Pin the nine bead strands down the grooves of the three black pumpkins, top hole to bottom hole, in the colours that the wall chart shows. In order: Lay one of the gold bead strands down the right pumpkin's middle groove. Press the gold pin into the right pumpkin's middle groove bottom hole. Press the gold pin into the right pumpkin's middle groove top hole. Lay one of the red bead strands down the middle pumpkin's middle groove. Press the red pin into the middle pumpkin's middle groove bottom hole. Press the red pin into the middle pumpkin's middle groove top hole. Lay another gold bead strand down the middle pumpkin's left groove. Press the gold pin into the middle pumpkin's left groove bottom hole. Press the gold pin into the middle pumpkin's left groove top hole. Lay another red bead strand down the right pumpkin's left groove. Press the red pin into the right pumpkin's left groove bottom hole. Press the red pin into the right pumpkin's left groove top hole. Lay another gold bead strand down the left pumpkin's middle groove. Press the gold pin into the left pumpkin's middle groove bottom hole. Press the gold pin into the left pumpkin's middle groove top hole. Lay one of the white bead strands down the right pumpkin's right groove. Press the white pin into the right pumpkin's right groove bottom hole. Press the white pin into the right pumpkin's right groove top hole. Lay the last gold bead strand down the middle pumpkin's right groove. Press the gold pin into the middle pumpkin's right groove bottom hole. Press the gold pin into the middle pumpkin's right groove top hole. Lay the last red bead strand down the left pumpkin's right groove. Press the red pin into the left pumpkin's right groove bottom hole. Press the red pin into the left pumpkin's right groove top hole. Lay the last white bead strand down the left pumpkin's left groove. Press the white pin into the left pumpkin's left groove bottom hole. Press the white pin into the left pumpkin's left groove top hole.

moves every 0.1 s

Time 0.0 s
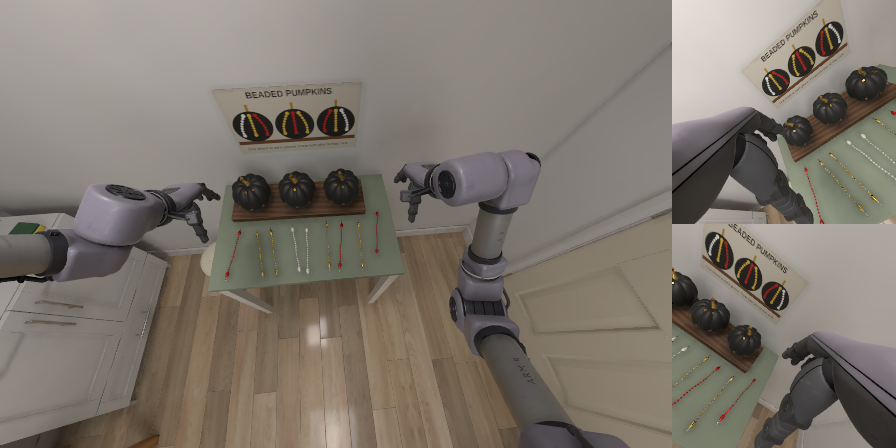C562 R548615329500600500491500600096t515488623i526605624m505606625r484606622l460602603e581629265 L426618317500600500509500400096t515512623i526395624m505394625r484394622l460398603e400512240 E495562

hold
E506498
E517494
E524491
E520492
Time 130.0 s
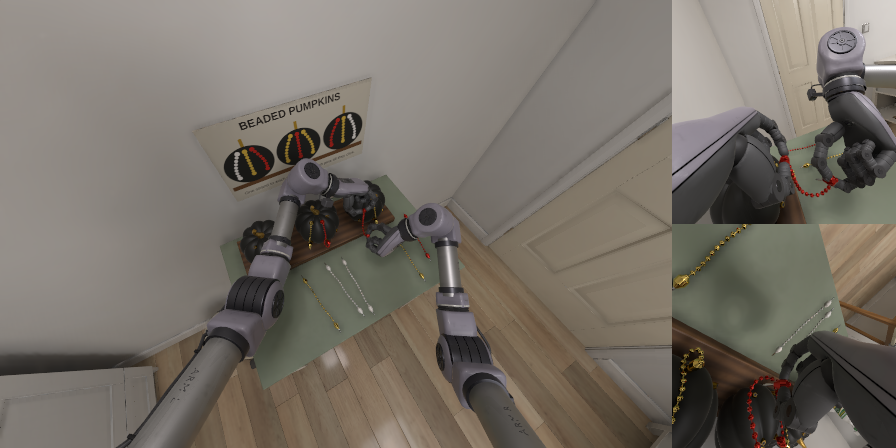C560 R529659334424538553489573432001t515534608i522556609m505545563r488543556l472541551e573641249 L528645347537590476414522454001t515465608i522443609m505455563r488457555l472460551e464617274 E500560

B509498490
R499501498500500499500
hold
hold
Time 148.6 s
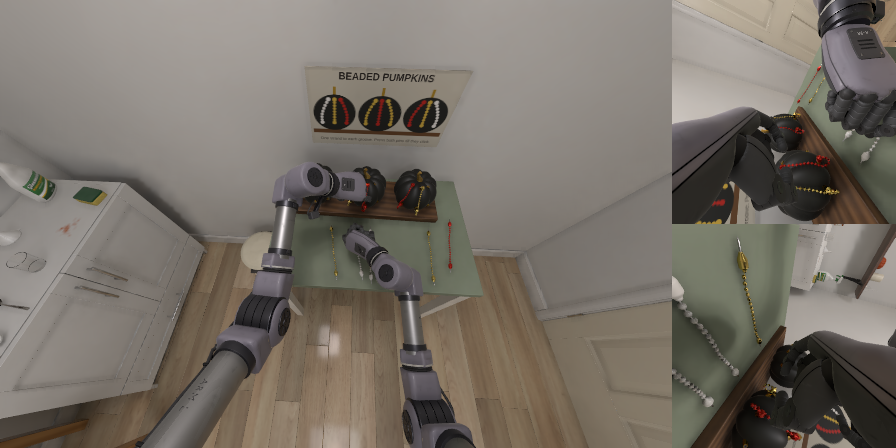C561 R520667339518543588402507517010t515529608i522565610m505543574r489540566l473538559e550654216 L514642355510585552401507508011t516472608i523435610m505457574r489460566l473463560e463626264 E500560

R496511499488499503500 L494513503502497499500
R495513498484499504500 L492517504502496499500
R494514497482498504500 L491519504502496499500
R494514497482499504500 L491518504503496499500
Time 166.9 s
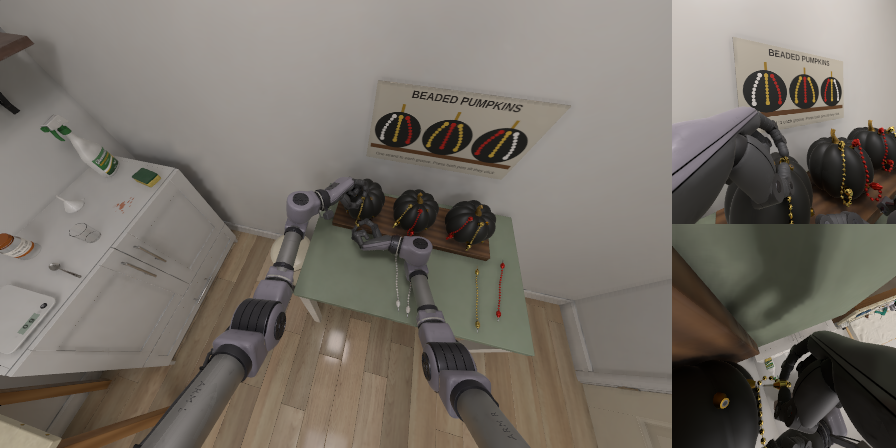C560 R519673348441480578427554459001t514534608i522555609m505545563r488543556l472540551e563649243 L524653360575566505462549422001t515465609i522444610m505455563r488457555l472460550e462632263 E500560

hold
hold
hold
R500500500
R500500501 L500501500
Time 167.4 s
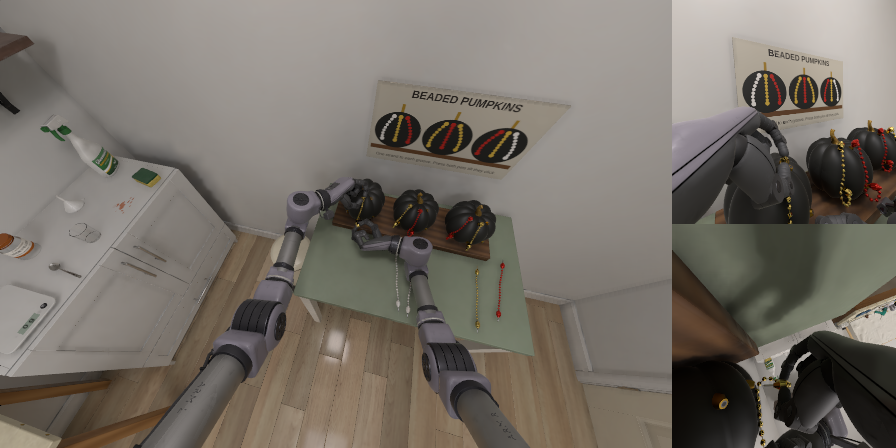C560 R519673348441480578427554459001t514534608i522555609m505545563r488543556l472540551e563649243 L525652360575566505462549422001t515465609i522444610m505455563r488457555l472460550e462632263 E500560

R500501504500499500500 L500503501
R499502507 L500504503
R499502506500499500500 L500504503
R499502504 L500503502
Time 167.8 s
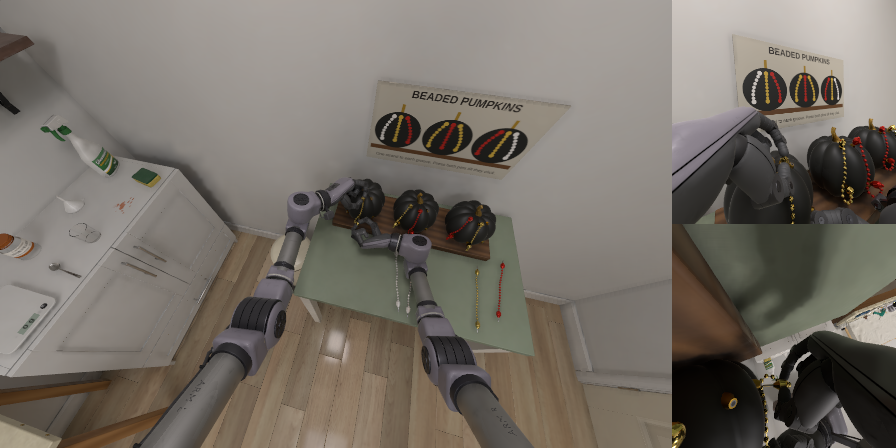C560 R519674350440480577427554458001t514534608i522555609m505545563r488543556l472540551e563647246 L525654360575566505462549422001t515465609i522444610m505455563r488457555l472460550e462631264 E500560

R500502502 L500503501
R500501502
R501501502 L500501501
hold
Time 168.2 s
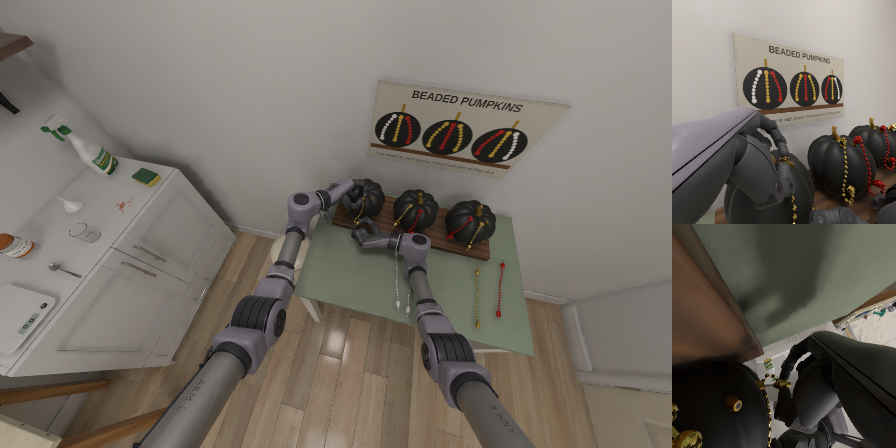C560 R519674351440480577427554458001t514534608i522555609m505545563r488543556l472540551e563646248 L525655361575566505462550422001t515465609i522444610m505455563r488457555l472460550e462631264 E500560

R500500501 L500501500
L500501500
hold
hold
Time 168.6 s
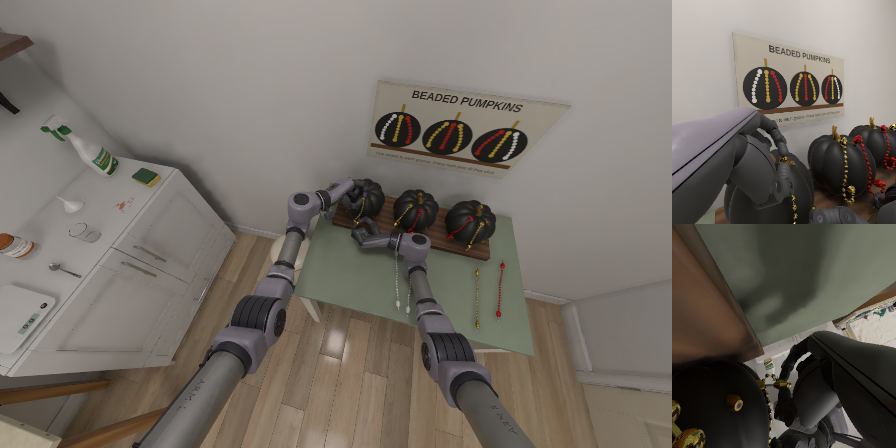C560 R519674351440480577427554458001t514534608i522555609m505545563r488543556l472540551e563646248 L525655361575566505462550422001t514465609i522444610m505455563r488457555l472460550e462631265 E500560

R501500501 L501501501
R501499502500500501500 L501502501500501499500
R501499502 L501502501t502492496
R501500502t502508497i499493497 L500502502t502490496i499509495
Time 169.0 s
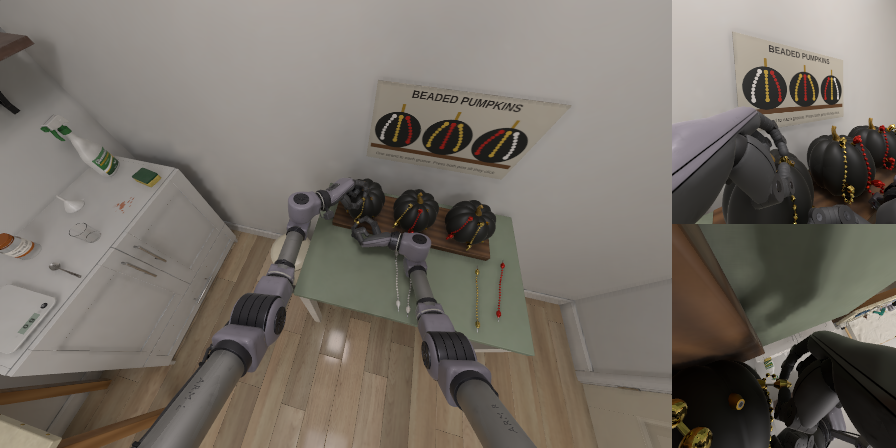C560 R519674352440479577427554458001t514534608i522555609m505545563r488543556l472540551e563646249 L525655361576565504462550422001t515465608i522444610m505455563r488457555l472460550e462630265 E500560

R501500503t502510496i499492496 L500503502t502489495i499510494
R502500503t503511495i499490495 Lt502488494i499511493
R501500503t503512495i499489494 L501502502t502486493i499513492
R501500503t504513494i499488493 L501502502t502488494i499511493
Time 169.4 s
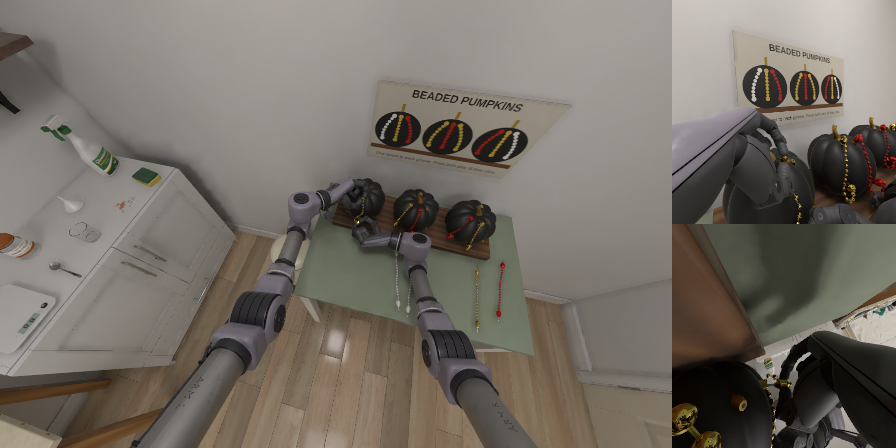C560 R519675352440479577427554457000t513536608i522555609m505545563r488543556l472540551e563645250 L525656362576565504462550422001t515465608i522444610m505455563r488457555l472460550e462629266 E500560

R501500504t504514493i499487492 Lt503486494i499513493
Lt503485493i499514492
hold
R501499502 Li499514491
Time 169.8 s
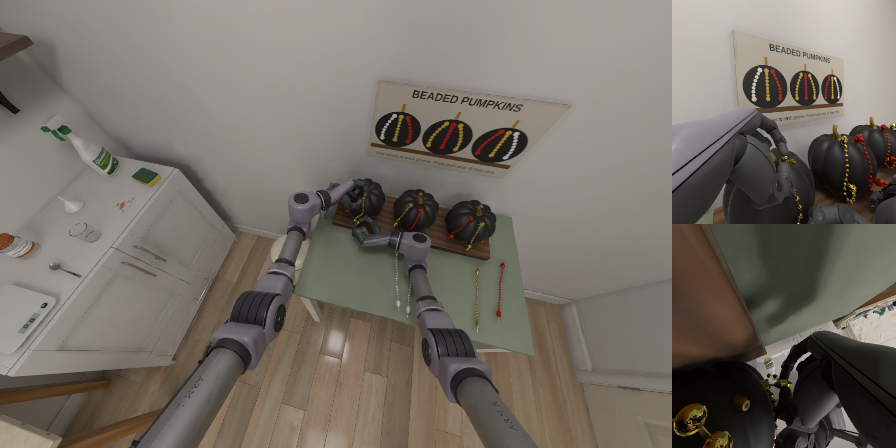C560 R520675353440479577427553457000t513536608i522556609m505545563r488543556l472540551e563644250 L525656362576565504462550422001t515465608i522444610m505455563r488457555l472460550e462628267 E500560

hold
hold
L500500500
L500499499
hold
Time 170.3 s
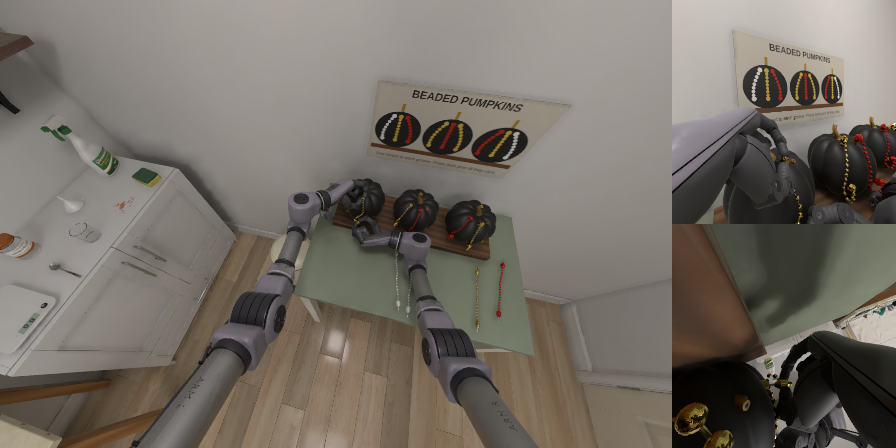C560 R520675353440480577427553457000t513536608i522556609m505545563r488543556l472540551e563644250 L525656362576565504462550422000t514465609i522444610m505455563r488457555l472460550e462629266 E500560

L501497500t503489495i499511494
Lt502493497i499508496
L500498500
L500499500
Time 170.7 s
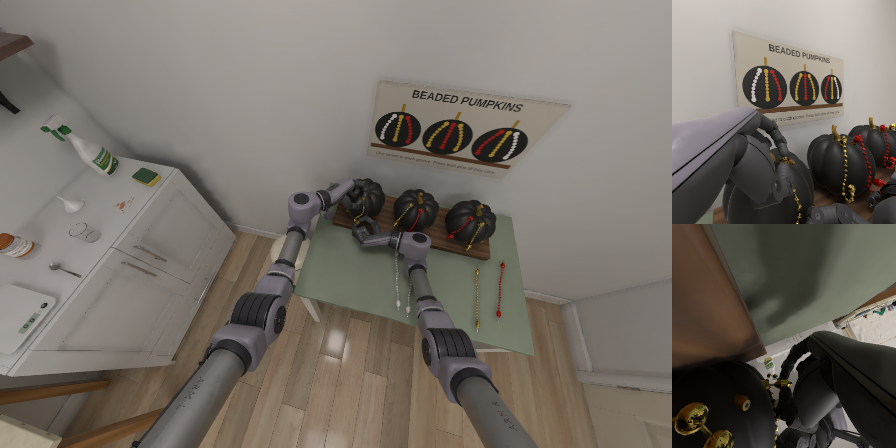C560 R520675353440480577427553457000t513536608i522556609m505545563r488543556l472540551e563644250 L525656361576565504462550422000t514465609i522444611m505455563r488457555l472460550e462629266 E500560

hold
hold
R500500501
hold
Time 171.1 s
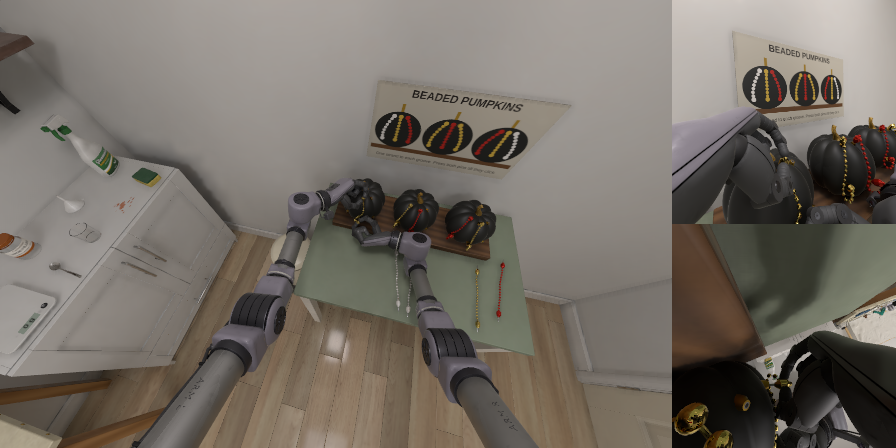C560 R520675353440479577427553457000t513536608i522555609m505545563r488543556l472540551e563644250 L525656361576565504462550422000t514465609i522444610m505455563r488457555l472460550e462629266 E500560

hold
hold
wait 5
Rt504512494i499489493m500500501r500499501l500500501 Lt502494497i499506496m500500501r500500501l500500501
Rt503504498i500498498m500499505r500498505l500498504 Lt502499499i500500498m500501505r500501505l500501504
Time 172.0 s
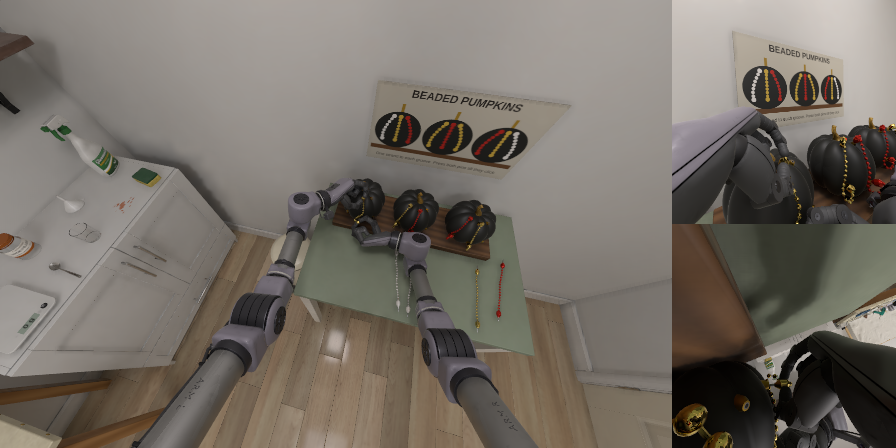C560 R519675353440479577427554458000t513536608i522556609m505545563r488543556l472540551e563645250 L525656361576565504462550422000t514465609i522444610m505455563r488457556l472460551e462630266 E500560

Rt502495500i500506500m500499506r500498506l501498506 Lt502505500i501493499m500502508r500500507
Rt502493501i501509501m500498508r500497507 Lt502507500i501492499m500500506r500502508l501503506
R500500500t502492501i501509501m500499507r500499506l500499505 Lt501507500i501492500m500500506r500502506l500502506
Ri501505501m500500505 Lt500504500i500496500m500500504
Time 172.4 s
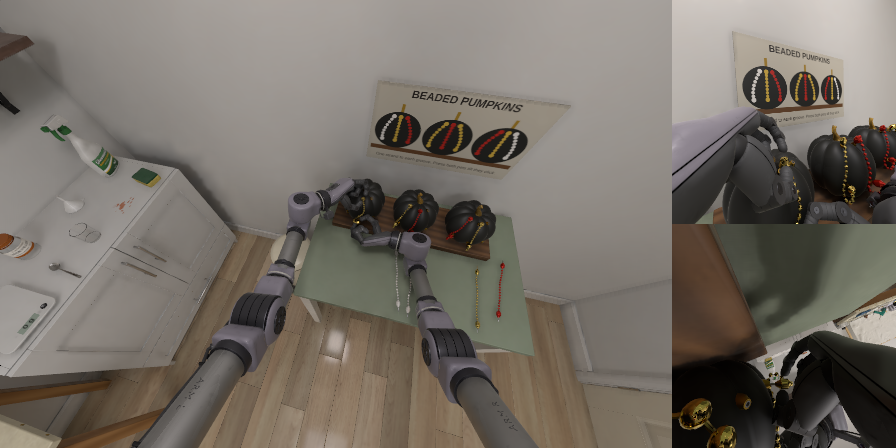C560 R520675353440479577427554458010t516528609i523565610m505543573r489540565l473538558e563645250 L525655361576565504462550422011t516472608i522435609m505457572r489460565l473463558e462630266 E500560

Rt500498500i500501500 Li500499500
Rr500500501
R500500500499502501500t500501500 L500499500501500502500
R501499499497504502500 L500498499503500504500t500499500
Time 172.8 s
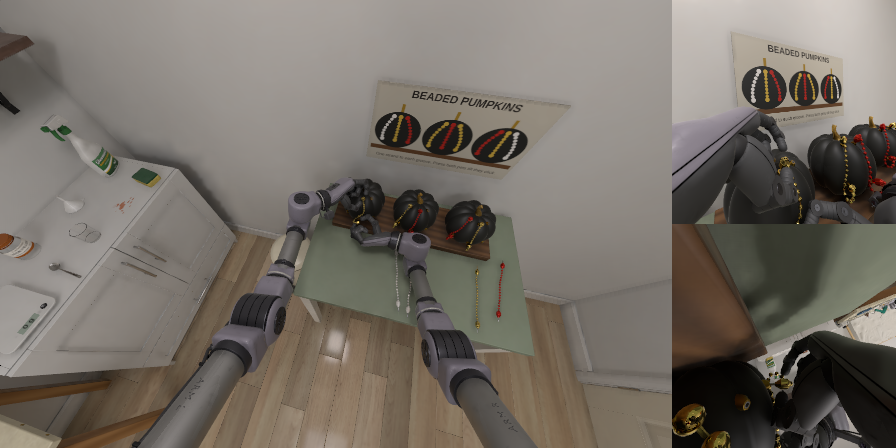C560 R520675353442480579426552459011t516528609i523565610m505543574r489540566l473538559e563645250 L525655361574567505461550423011t516473609i523435609m505457574r489460566l473463560e462630265 E500560

R500498496494507503500 L499496498506500507500
R499498493492511504500 L498494497509500510500
R498498491490513505500 L497493497511500512500
R498497491490513506500 L496492499512500513500
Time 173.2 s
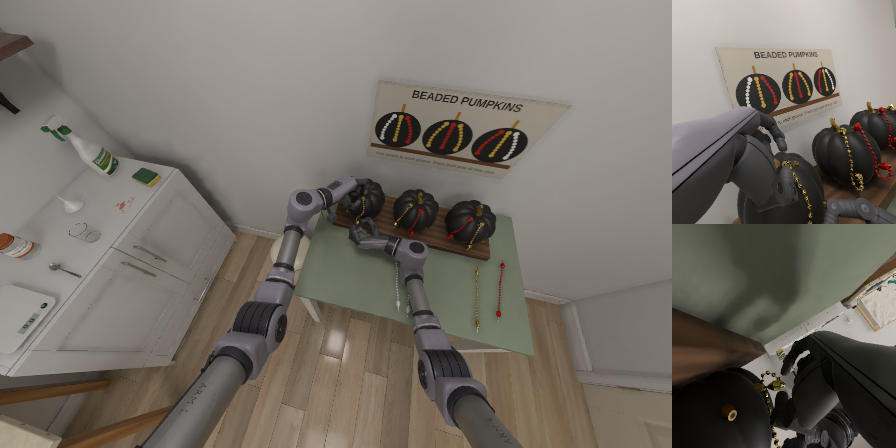C560 R520674350457488589416542465011t516528609i523565610m505543574r489540566l473538559e561650240 L524653361563576515453554430010t516472609i523435609m505457574r489460566l473463560e462633262 E500560

R500496493490513506500 L495493504512501513500
R501497496489514506500 L492493508512501513500
R502497498490514506500 L490494511512500513500
R503496499490514506500 L489493514512500514500
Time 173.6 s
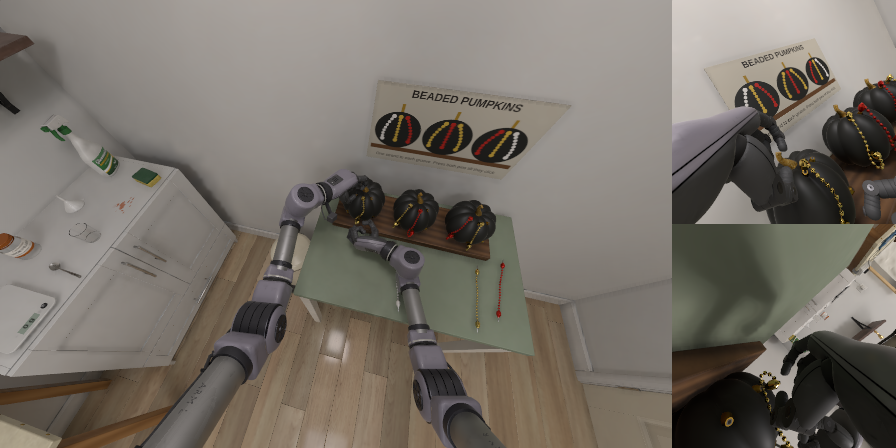C560 R521673349474498597408531476011t516528609i523565610m505543574r489540566l473538559e558654230 L520651364549582528442555439010t516472609i523435609m505457574r489460566l473463560e462633262 E500560

R503496500490513506500 L490499518511500514500
R503496501489514506500 L491508523511500513500
R503496501489514506500 L493515524511500513500
R504496500489513506500 L495518524512500513500
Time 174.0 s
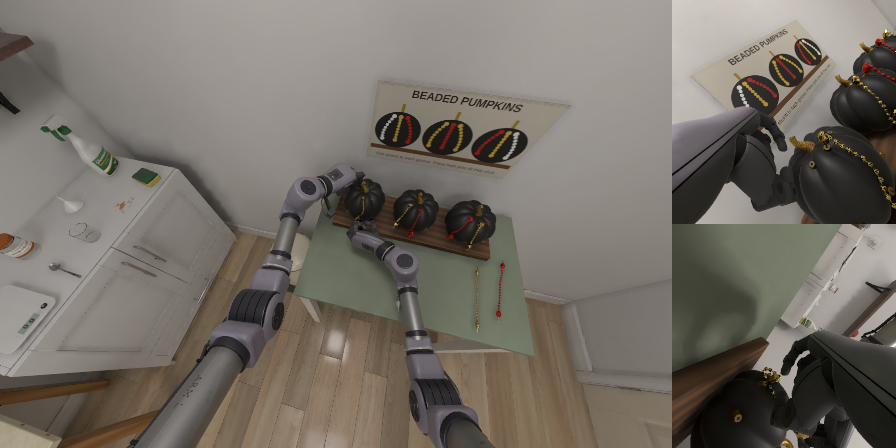C560 R524672349497515599402519494011t516528609i523565610m505543574r489540566l473538559e555656226 L515655375530585544430551450010t516472609i523435609m505457574r489460566l473463560e461628267 E500560

R503497500490513505500 L498515518510500511500
R503497501490513505500 L500508509507500508500
R502499501489513506500 L500503503505500505500
R501500501489513506500
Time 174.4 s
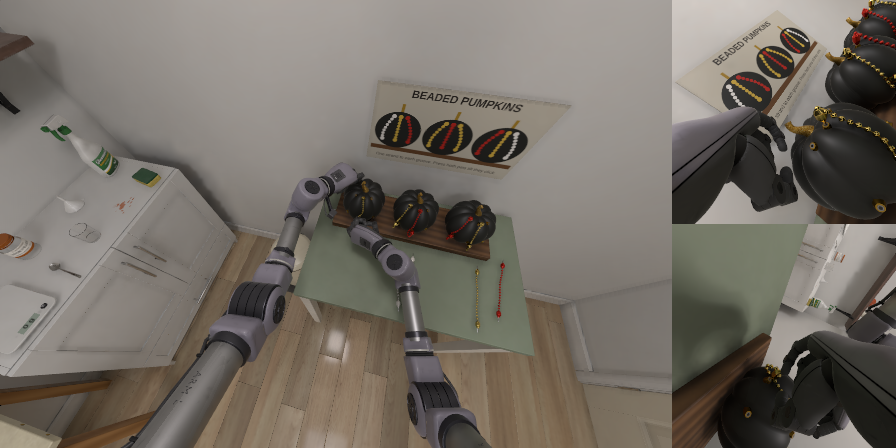C560 R525672349515531594401511512011t516528609i523565610m505543574r489540566l473538559e554656225 L514658380521583552424548455010t516472609i523435609m505457574r489460566l473463560e462624270 E500560

R500500500491512505500 L500503500
R500500500493509504500 L500506500
R501501501495505503500 L500509499
R501501504 L500508498
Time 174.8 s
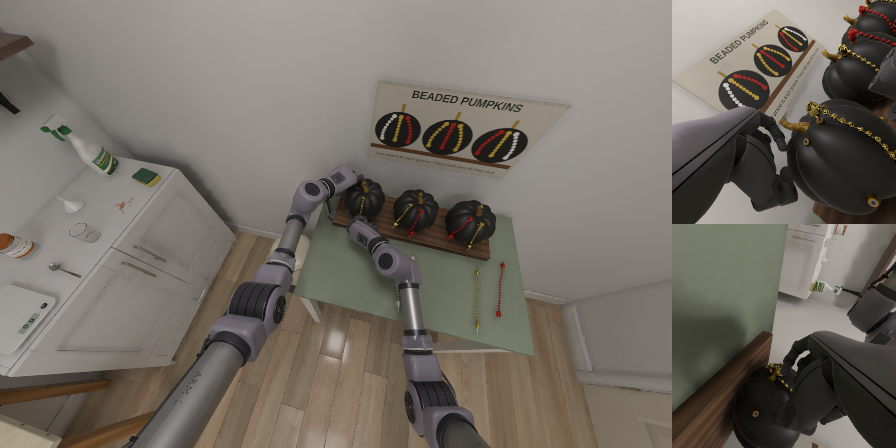C560 R526672350523540588403508522011t516528609i523565610m505543574r489540566l473538559e553656225 L514660379521583552425548455010t516472609i523435609m505457574r489460566l473463560e462624270 E500560

R501503506 L500507498
R501503507 L500505498
R502502507 Li500501501
R502503507i500502503
